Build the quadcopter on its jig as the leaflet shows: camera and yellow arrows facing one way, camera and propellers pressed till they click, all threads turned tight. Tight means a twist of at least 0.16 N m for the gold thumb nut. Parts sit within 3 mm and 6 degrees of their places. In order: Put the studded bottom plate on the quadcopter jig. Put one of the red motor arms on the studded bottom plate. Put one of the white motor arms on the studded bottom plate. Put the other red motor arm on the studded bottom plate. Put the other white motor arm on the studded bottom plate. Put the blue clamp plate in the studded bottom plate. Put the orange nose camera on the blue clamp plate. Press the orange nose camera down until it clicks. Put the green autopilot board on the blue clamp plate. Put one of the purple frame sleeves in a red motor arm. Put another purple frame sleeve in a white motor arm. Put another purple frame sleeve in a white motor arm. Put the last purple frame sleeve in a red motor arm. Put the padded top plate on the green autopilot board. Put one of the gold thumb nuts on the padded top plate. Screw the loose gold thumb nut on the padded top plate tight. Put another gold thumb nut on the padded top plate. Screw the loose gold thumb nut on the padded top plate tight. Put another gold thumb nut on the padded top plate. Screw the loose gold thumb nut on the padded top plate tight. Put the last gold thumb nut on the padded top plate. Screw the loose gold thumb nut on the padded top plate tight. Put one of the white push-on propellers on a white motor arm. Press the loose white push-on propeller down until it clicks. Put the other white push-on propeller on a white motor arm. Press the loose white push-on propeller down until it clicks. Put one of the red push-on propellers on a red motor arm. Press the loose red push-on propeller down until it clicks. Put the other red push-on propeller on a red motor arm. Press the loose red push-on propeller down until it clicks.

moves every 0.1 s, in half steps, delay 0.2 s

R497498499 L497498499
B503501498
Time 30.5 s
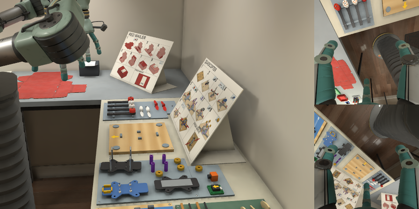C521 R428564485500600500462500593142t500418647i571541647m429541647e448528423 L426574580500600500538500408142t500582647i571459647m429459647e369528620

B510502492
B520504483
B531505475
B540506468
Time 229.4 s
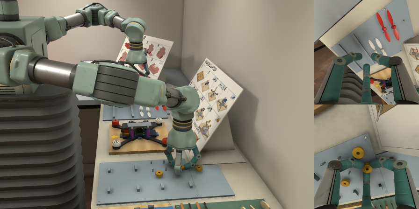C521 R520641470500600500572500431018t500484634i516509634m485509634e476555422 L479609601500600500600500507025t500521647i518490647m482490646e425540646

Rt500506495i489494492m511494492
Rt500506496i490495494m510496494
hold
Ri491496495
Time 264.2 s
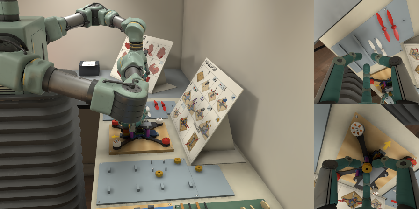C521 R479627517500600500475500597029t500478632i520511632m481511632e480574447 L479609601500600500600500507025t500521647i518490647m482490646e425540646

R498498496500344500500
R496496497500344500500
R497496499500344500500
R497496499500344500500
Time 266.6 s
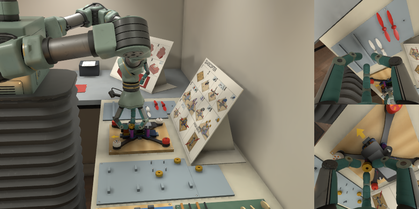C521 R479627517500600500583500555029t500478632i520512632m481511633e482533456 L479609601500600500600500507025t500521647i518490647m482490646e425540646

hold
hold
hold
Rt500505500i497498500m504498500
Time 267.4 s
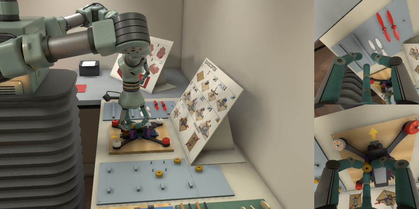C521 R479627517500600500556500583019t500484633i516509633m485509633e482531457 L479609601500600500600500507025t500521647i518490647m482490646e425540646

Rt500507492i489493489m512493488
R498498496500508500500t500509493i487493489m513493489
R498496496500546500500t500508495i488493491m512493491
R498496496500592500500
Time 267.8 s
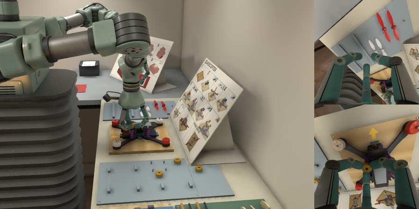C521 R479628517500600500557500582018t500483631i515509631m486508631e482532457 L479609601500600500600500507025t500521647i518490647m482490646e425540646

R498496496500630500500m512493492
R498496496500650500500
R498496496500656500500
R496496497500658500500e506540485
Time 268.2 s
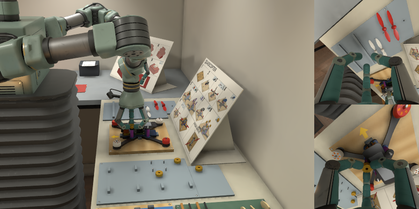C521 R479628517500600500587500549017t500483631i516508631m486508631e482533456 L479609601500600500600500507025t500521647i518490647m482490646e425540646

R499496498500656500500
R499496498500656500500
R499496498502656499500
R498496496502658499500
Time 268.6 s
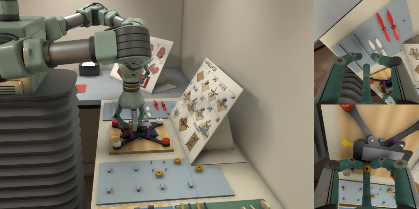C521 R479628517500600500595500468017t500483631i516508631m486508631e483538454 L479609601500600500600500507025t500521647i518490647m482490646e425540646

R498496496500658500500
R498496496500658500500
R498496496500658500500
R498496496500658500500
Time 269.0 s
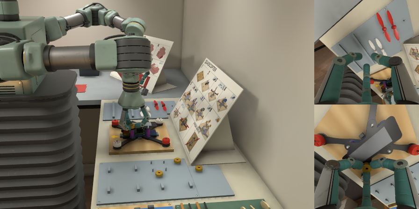C521 R479628517500600500539500408017t500483631i516508631m486508631e483544451 L479609601500600500600500507025t500521647i518490647m482490646e425540646

R498496496500658500500
R498496496500656500500
R498496496500656500500i487495491m511493492
R498496496500656500500
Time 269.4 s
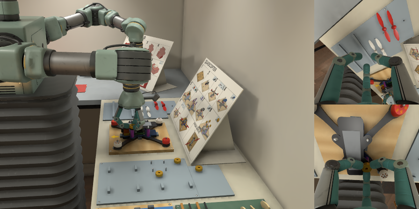C521 R479628517500600500457500410017t500483631i516508631m486508631e483551449 L479609601500600500600500507025t500521647i518490647m482490646e425540646

R496498497500658500500
R496498497500658500500
R496498497500658500500
R497496495500656500500
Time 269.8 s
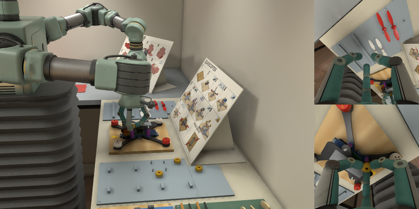C521 R479628517500600500404500472017t500483631i515508631m486508631e483557448 L479609601500600500600500507025t500521647i518490647m482490646e425540646

R497496495500656500500
R495496496500656500500
R496496497500658500500
R496496497500658500500
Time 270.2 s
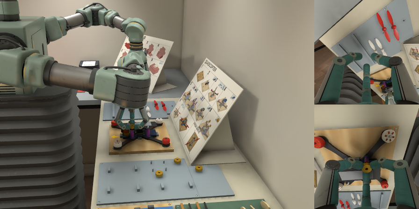C521 R479628517500600500415500553017t500483631i515508631m485507631e482565447 L479609601500600500600500507025t500521647i518490647m482490646e425540646

R496496497500658500500
R496496497500650500500
R496496497502610499500
R496496497502564499500
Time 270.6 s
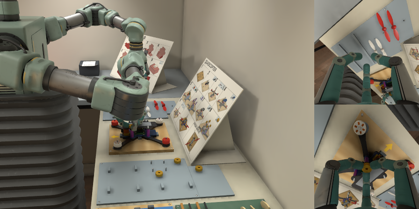C521 R479628517500600500484500599017t500484631i515509631m485507632e481573447 L479609601500600500600500507025t500521647i518490647m482490646e425540646

hold
hold
hold
hold
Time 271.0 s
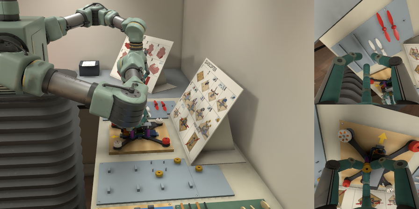C521 R479628517500600500521500598017t500484631i515509631m485508632e479578447 L479609601500600500600500507025t500521647i518490647m482490646e425540646

Rt500504498i494497496m506496496
Rt500501500i499500500m501500500
Rt500498500i501501500m499501500
Rt500497500i502501500m498501500
Rt500496499i503501499m497501499
hold
Rt500498500i501501500
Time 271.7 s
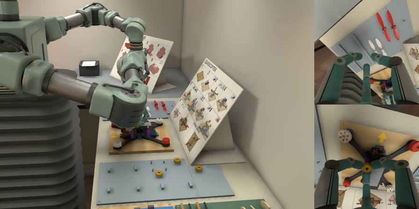C521 R479628517500600500522500598021t500482631i516510632m483509632e479578447 L479609601500600500600500507025t500521647i518490647m482490646e425540646

Rm498501501
R499498498500474500500t500499501i501501501m499502501
R499496498500428500500t500499501
R499496498500382500500t500499501i501500501e510464497
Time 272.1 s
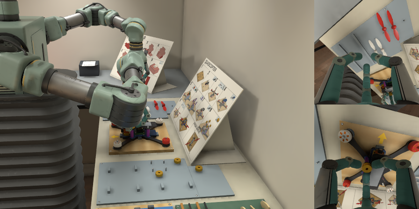C521 R479628517500600500521500598027t500479631i518511631m481510632e479578447 L479609601500600500600500507025t500521647i518490647m482490646e425540646

R499496498500354500500t500499501i501500501
R498496496500342500500
R498496496500338500500m499500500
R498498496500338500500
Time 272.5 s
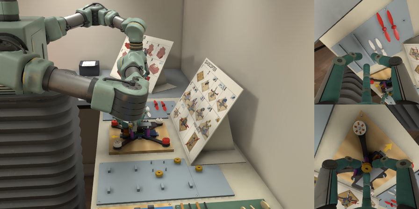C521 R479628517500600500464500593029t500477632i519511632m481511632e480574447 L479609601500600500600500507025t500521647i518490647m482490646e425540646

R497498499500338500500
R499498498500338500500
R497496499500338500500
R498496496500338500500
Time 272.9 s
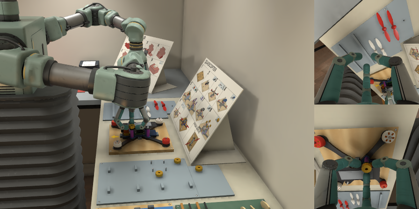C521 R479628517500600500405500532029t500477633i520511632m480511632e482565447 L479609601500600500600500507025t500521647i518490647m482490646e425540646

R496496497500338500500
R498498496500338500500
R499498498502338499500
R499498498502338499500
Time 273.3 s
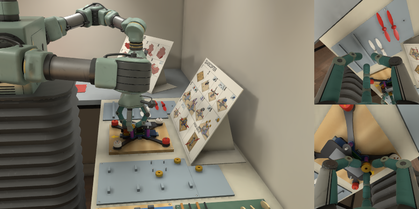C521 R479627517500600500414500448029t500477633i520511632m480511632e483556448 L479609601500600500600500507025t500521647i518490647m482490646e425540646

R497498499500338500500
R497498499500338500500
R499496498500338500500
R498496496500338500500
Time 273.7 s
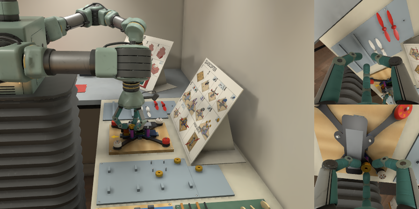C521 R479628517500600500485500401029t500477633i520511632m480511632e483549450 L479609601500600500600500507025t500521647i518490647m482490646e425540646

R498496496500336500500
R498498496500362500500
R499498498500410500500
R499498498
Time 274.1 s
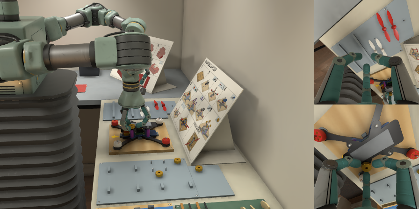C521 R479627517500600500566500425029t500477633i520511632m480511632e483542452 L479609601500600500600500507025t500521647i518490647m482490646e425540646

hold
hold
hold
Rt500505500i496498500m503498500
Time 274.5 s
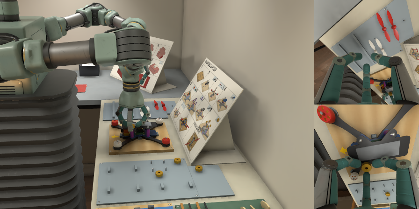C521 R479628517500600500584500446029t500477633i520511632m480511632e483540453 L479609601500600500600500507025t500521647i518490647m482490646e425540646

Rt500512500i490494500m510494500
Ri490494500m510494500
Rt500500499i499499499m501500499
Rt500502495i494496493m505498494
Rt500507492i488493488m510494489
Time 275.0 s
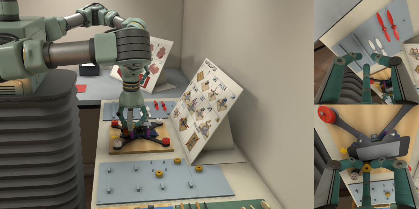C521 R479627517500600500584500446018t500483634i515509634m485508634e483540453 L479609601500600500600500507025t500521647i518490647m482490646e425540646

R498498496500506500500t500506495i491495492m508496493
R496496497502544499500i492496495m506497496
R496494497502588499500t500505497
R496496497502624499500i492496495
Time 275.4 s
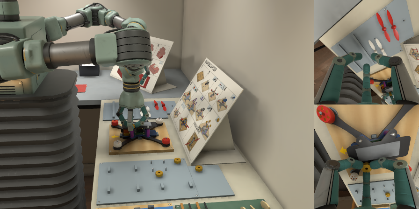C521 R479628517500600500584500446018t500483631i515508631m486508630e483540453 L479609601500600500600500507025t500521647i518490647m482490646e425540646

R498496496500642500500
R499496498500646500500i491495494m506496496
R499496498500648500500t500507496i490494493m508495495
R499496498500650500500t500508495i488494491m509494494
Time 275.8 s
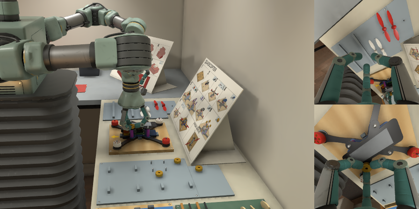C521 R479628517500600500545500411018t500483631i515508632m486508631e483544451 L479609601500600500600500507025t500521647i518490647m482490646e425540646

R498496496500650500500m510494493
R498496496500650500500i488494491
R498496496500650500500
R498496496502650499500
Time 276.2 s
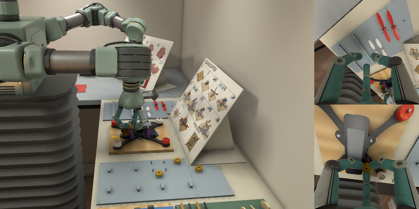C521 R479628517500600500467500406017t500483631i515508631m486508631e483550450 L479609601500600500600500507025t500521647i518490647m482490646e425540646

R498496496502650499500
R498496496500648500500
R498496496500648500500e494556494
R498496496500650500500
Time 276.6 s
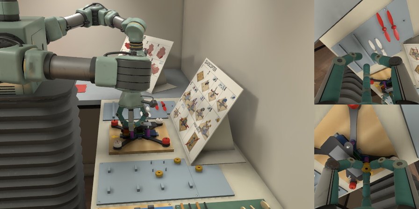C521 R479628517500600500409500458017t500483631i515508631m485508631e483556448 L479609601500600500600500507025t500521647i518490647m482490646e425540646

R498496496500650500500
R496496497500650500500
R496496497500650500500
R496496497500650500500
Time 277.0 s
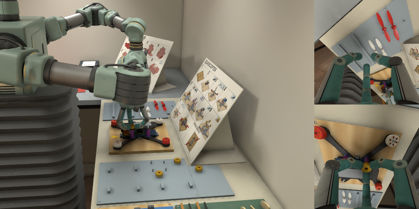C521 R479628517500600500407500536017t500483631i515508631m485508631e482565447 L479609601500600500600500507025t500521647i518490647m482490646e425540646

R496496497500650500500
R496496497500648500500
R498496496500642500500
R498496496500604500500
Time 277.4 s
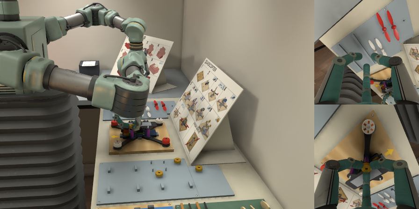C521 R479628517500600500461500592017t500483631i515508631m485508631e481572447 L479609601500600500600500507025t500521647i518490647m482490646e425540646

hold
R496496497502524499500
hold
hold
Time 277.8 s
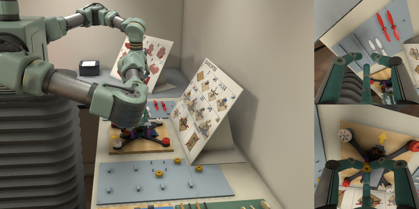C521 R479628517500600500523500597017t500483631i515508631m485508631e479579448 L479609601500600500600500507025t500521647i518490647m482490646e425540646

hold
hold
Rt500504498i494496496m505496497
Rt500500501i499500500m501500500
Rt500498500i501501500m499501500
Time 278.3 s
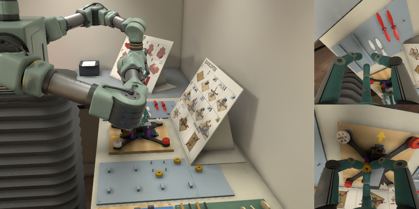C521 R479628517500600500527499596017t500483631i515508631m485508631e479579448 L479609601500600500600500507025t500521647i518490647m482490646e425540646

Rt500497500i502501500m498501500
Rt500496499i503501499m497501499
hold
hold
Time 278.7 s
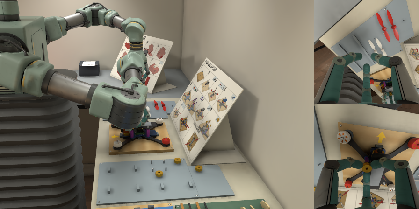C521 R479628517500600500526500596022t500481632i517510632m483510632e479579447 L479609601500600500600500507025t500521647i518490647m482490646e425540646

Rt500499500i501501500m499501500
R499498498500474500500t500499501i501501501m499501501
R499496498500428500500i501501501
R499496498500382500500t500499501m499501501
R498496496500354500500m499501501
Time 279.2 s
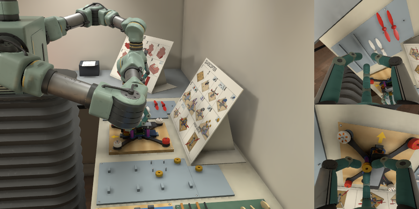C521 R479628517500600500524500597027t500478631i519511631m481511631e479579448 L479609601500600500600500507025t500521647i518490647m482490646e425540646

R498498496500342500500
R498498496499340498500
R496498497500338500500
R497496499500338500500
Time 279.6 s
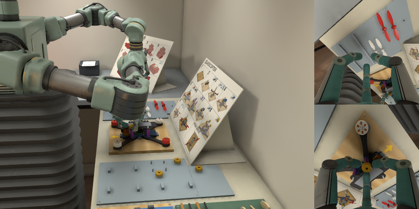C521 R479628517500600500458500591029t500477632i519511632m480511632e481572447 L479609601500600500600500507025t500521647i518490647m482490646e425540646

R497496499500338500500
R499496498500338500500
R498498496500338500500
R498498496500338500500
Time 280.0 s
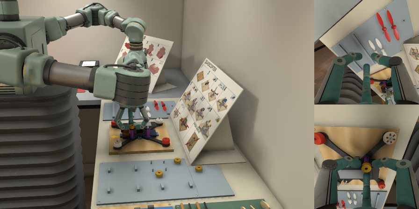C521 R479627517500600500404500526029t500477632i519511632m480512632e482563447 L479609601500600500600500507025t500521647i518490647m482490646e425540646

R498498496500338500500
R499496498500338500500
R497496499500338500500
R497498499500338500500
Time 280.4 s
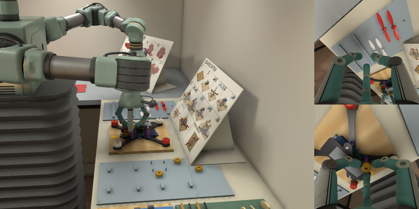C521 R479628517500600500418500443029t500477632i519511632m480512632e483555448 L479609601500600500600500507025t500521647i518490647m482490646e425540646

R497498499500338500500
R498498496500336500500
R498496496500336500500
R498496496500336500500
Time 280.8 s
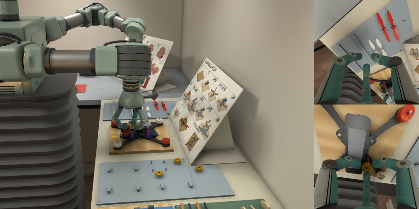C521 R479628517500600500490500400029t500477632i519511632m480512632e483547451 L479609601500600500600500507025t500521647i518490647m482490646e425540646

R499496498500364500500
R499498498500410500500
hold
hold
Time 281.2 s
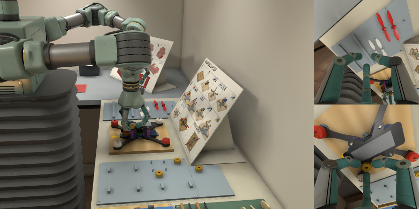C521 R479627517500600500569499428029t500477632i519511632m480512632e483541453 L479609601500600500600500507025t500521647i518490647m482490646e425540646

hold
hold
Rt500504500i497498500m503498500
Rt500512500i490494500m510494500
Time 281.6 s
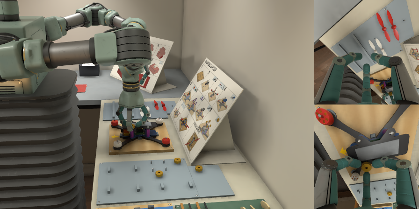C521 R479627517500600500582500443029t500477632i519511632m480512632e483540453 L479609601500600500600500507025t500521647i518490647m482490646e425540646

hold
Rt500500499i499499499m501499499
Rt500502495i495496494m505497494
Rt500507492i489493489m511494489
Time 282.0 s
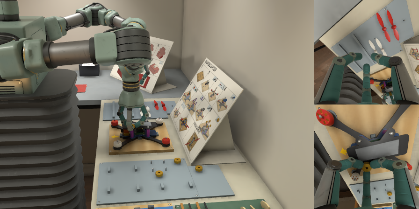C521 R479627517500600500582500443018t500483634i515509634m485509634e483540453 L478609601500600500600500507025t500521647i518490647m482490646e425540646

R498498496500508500500t500506495i491495492m508495493
R496496497502548499500t500505497i492496495m506496496
R496496497502596499500i493496495
R496496497502636499500
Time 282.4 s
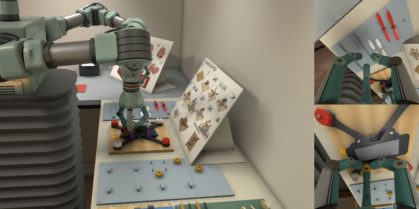C521 R479628517500600500581500441018t500482631i515508631m486508631e483540453 L479609601500600500600500507025t500521647i518490647m482490646e425540646

R498496496500654500500
R499496498500660500500t500506496i492496494m507496495
R499496498500662500500t500507495i490495493m508495494
R499496498502662499500t500508495i489494492m509494493
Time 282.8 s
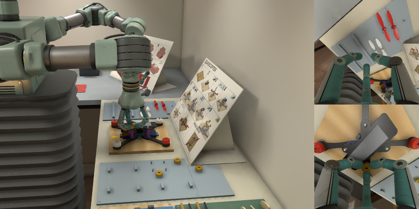C521 R479628517500600500526500403018t500482631i515508631m486508631e483544451 L479609601500600500600500507025t500521647i518490647m482490646e425540646

R498496496502664499500i488494492m510493493
R498496496502664499500
R498496496500664500500
R498496496500662500500
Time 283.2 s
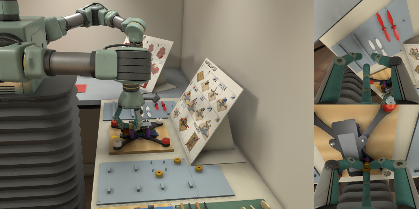C521 R479628517500600500443500418017t500482631i514508631m486508631e483550449 L479609601500600500600500507025t500521647i518490647m482490646e425540646

R498496496500662500500
R498496496500662500500
R498496496500664500500e493560495
R498496496500664500500
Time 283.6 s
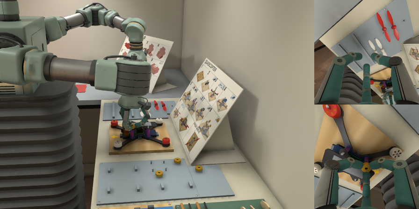C521 R479628517500600500400500491017t500482631i514508631m485508631e483558448 L479609601500600500600500507025t500521647i518490647m482490646e425540646

R498496496502664499500
R498496496502662499500
R498496496502662499500
R498496496500662500500
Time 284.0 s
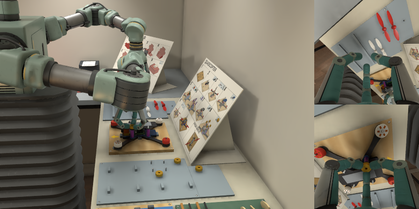C521 R479628517500600500429500571017t500483631i514508631m485508631e482567447 L479609601500600500600500507025t500521647i518490647m482490646e425540646

R496498497500654500500
R496498497500614500500
R495498496500568500500
hold
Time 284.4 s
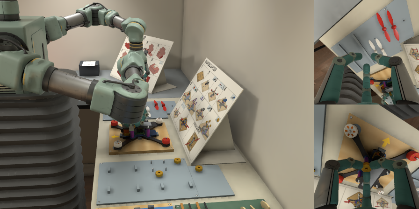C521 R479628517500600500507500600017t500483631i514508631m486509631e480575447 L479609601500600500600500507025t500521647i518490647m482490646e425540646

hold
hold
hold
R498498496
